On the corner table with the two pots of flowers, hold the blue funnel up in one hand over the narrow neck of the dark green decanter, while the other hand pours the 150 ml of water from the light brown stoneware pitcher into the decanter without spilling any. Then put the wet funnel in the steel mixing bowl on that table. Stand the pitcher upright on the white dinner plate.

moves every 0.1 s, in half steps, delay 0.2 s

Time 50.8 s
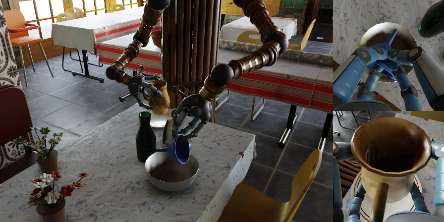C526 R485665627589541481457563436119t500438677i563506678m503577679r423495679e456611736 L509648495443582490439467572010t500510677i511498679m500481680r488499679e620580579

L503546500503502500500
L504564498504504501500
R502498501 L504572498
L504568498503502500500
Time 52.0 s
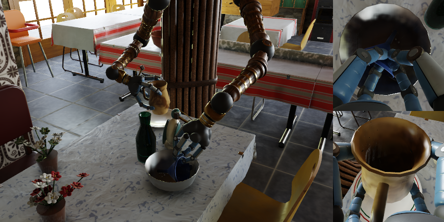C526 R485665626589542481457563436119t500438677i563506678m503577679r423495679e456611736 L509673494443582494441464572010t500510677i511498679m500481680r488499679e607589582

hold
Li496499498
hold
hold
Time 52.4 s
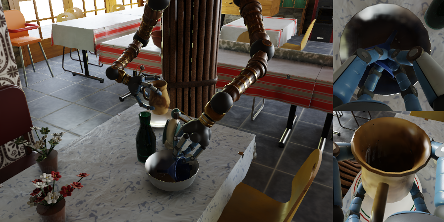C526 R485665626589541481457563436119t500438677i563506678m503577679r423495679e456611736 L509673494443582494441464572010t500510677i511498679m500481680r488499679e607589581

hold
hold
Ri447491479m495446486
hold
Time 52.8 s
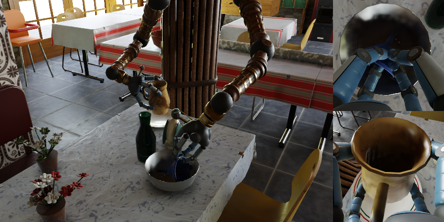C526 R485665626589541481457563436119t500438677i563506678m503577679r423495679e456611736 L509673494443582494441464572010t500510677i511498679m500481680r488499679e607589581

hold
hold
hold
hold
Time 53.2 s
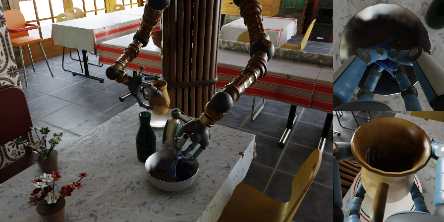C526 R485665626589541481457563436119t500438677i563506678m503577679r423495679e456611736 L509673494443582494441464572010t500510677i511498679m500481680r488499679e607589581

Lr505499498
hold
hold
hold
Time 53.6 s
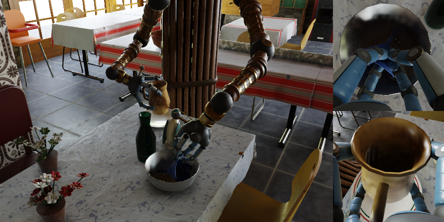C526 R485665626589541481457563436119t500438677i563506678m503577679r423495679e456611736 L509673494443582494441464572010t500510677i511498679m500481680r488499679e607589581

Lt500502500i500499499m500505497r500499499
Lt500522503i520499502m500488499r481499502
Lt500546504i534499502m500471499r467499501
Lt500540500i544500501m500469499r463499501
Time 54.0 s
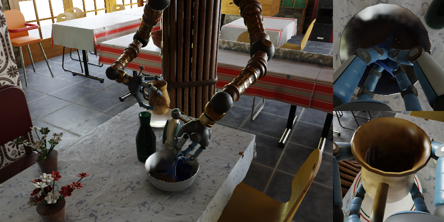C526 R485665626589541481457563436119t500438677i563506678m503577679r423495679e456611736 L509673494443582494441464572012t500511677i512498679m500480680r488499679e607589581

Lt500527498i532501499m500474500r468500499
Lt500509497i517501498r481501499
Lt500503500i506501499r491501500
Lt500499500r497501500
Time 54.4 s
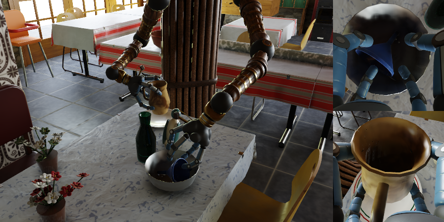C526 R485665626589541481457563436119t500438677i563506678m503577679r423495679e456611736 L509673494443582494441464572083t500554679i551498680m500452679r453498680e607589581

Li500501500r498501500
hold
Lt500499500i499501500r499501500
Lr499501500
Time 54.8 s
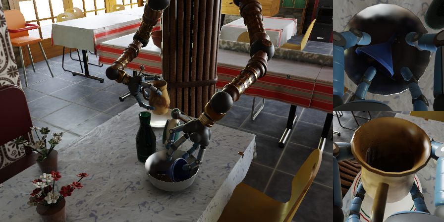C526 R485665626589541481457563436119t500438677i563506678m503577679r423495679e456611736 L509673494443582494441464572091t500556679i556499679m500446679r446499679e607589581

L503496503
Li499501500r499501500
L505492504
R500498503 L509484505
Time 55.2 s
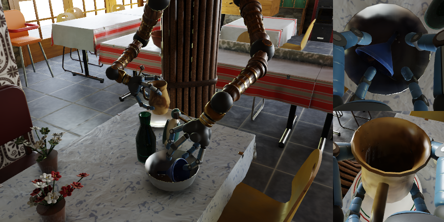C526 R485665626589541481457563436119t500438677i563506678m503577679r423495679e456611736 L510673494443582494441464572091t500556679i556499679m500446679r445500679e607589581

R502506501499494502500 L517472504r500499500
R503520500496488505500 L525462505
R501532498496486505500 L527450505
R500538497496484505500 L525436505
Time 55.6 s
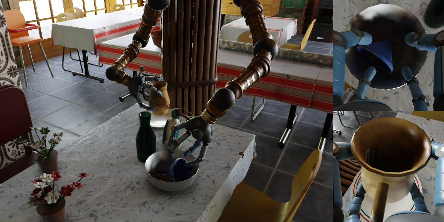C526 R485666627589542483458563435119t500438677i563506678m503577679r423495679e455612735 L511670494443582494441464572091t500556679i555500679m500446679r445501679e611588581

R498536499498486506500 L523422504
R500526500499492504500 L520412504
R502518501 L520404504e531468492
R502510504499500502500 L522402505
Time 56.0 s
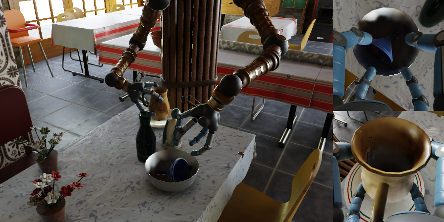C526 R485675626589545492464560429119t500438677i563506678m502577679r423495679e450615729 L517654495443582494441465572091t500556679i555500679m500446679r445500679e621584580

L522408505
R500498503 L522418505502502501500
L517436504
L513458503
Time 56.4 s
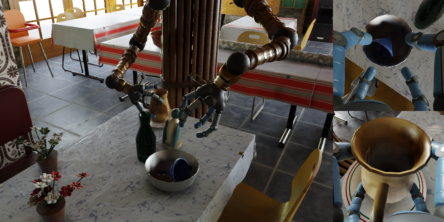C526 R486678626589545492464559428119t500438677i563506678m502577679r423495679e450616728 L522634495443582494441465572091t500556679i555500679m500446679r445500679e630576579

L507478504
L503492503
hold
hold
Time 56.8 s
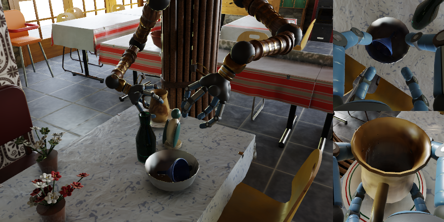C526 R485678626589545492464559428119t500438677i563506678m502577679r423495679e450616728 L524627496443582494441464572091t500556679i555500679m500446679r445500679e633571578

hold
hold
R502498501t500525494i458493487m496458492r544504491
Rt500509499i485497498m498485500r516502500
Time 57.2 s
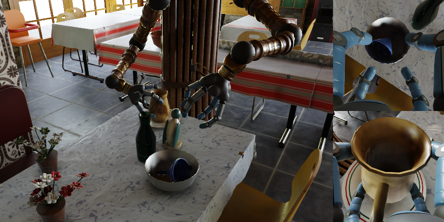C526 R485678626589545492464559428119t500438677i563506678m502577679r423495679e450616728 L524627496443582495441464573091t500556679i555500679m500446679r445500679e633571578

Rt500499500i500500501m500501500r499500500
R500498503t500499500i501500500m500501500r499500500
Rt500499500i501499500m500501500r499500500
Rt500498500i502498500m500501500r499500500
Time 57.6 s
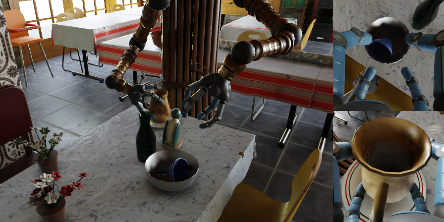C526 R485678626589545492464559428122t500437678i564507679m503578679r421494679e450616728 L524627496443582495441464573091t500556679i555500679m500446679r445500679e633571578

Rt500493500i507497500m499505500r495501500
Rt500482501i518495500m498512500r488504500 L502496504
Rt500475500i526494499m498516500r484505500
Rt500479501i527494499m498517500r483504500
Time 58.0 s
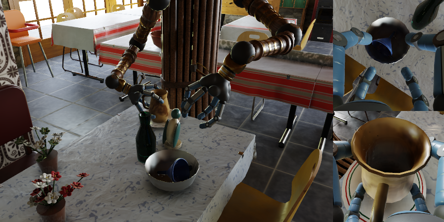C526 R485678626589545492464559428128t500433678i567507679m503581679r419494679e450616728 L524627496443582495441464573091t500556679i555500679m500446679r445500679e633571578

Rt500483500i519497499m499516499r484502499
Rt500487500i514499500m499514499r486501499
Rt500487500i511500500
Rm500504500r496500500
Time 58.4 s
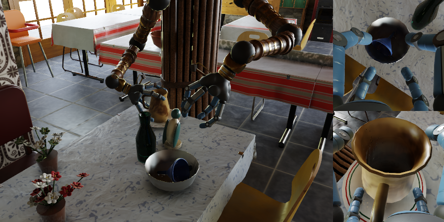C526 R485678626589545492464559428180t500404679i598500678m500603679r397499679e450616728 L524626496443582495441464573091t500556679i555500679m500446679r445500679e633571578

Rt500495500
hold
hold
Rm500499500r501500500
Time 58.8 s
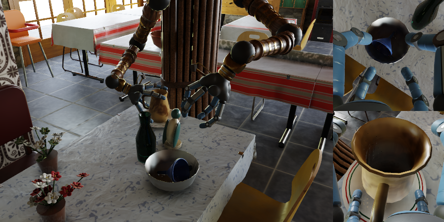C526 R485678626589545492464559428195t500393679i607500678m500610679r390500678e450616728 L524626496443582495441464573091t500556679i555500679m500446679r445500679e633571578

Rm500498500r502500500
Rm500498500r502500500
Ri500500501
hold
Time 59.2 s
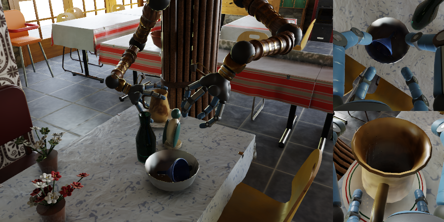C526 R485678626589545492464559428195t500392679i607500678m500608679r392500679e450616728 L524626496443582495441464573091t500556679i555500679m500446679r445500679e633571578

hold
hold
hold
R500496503
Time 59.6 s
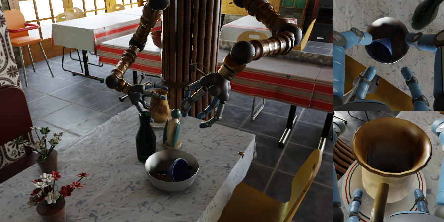C526 R485678626589545492464559428195t500393679i608500679m500607679r392500679e450616728 L524626496443582495441464573091t500556679i555500679m500446679r445500679e633571578

R497496503
R490492502
R482486503
R472480505
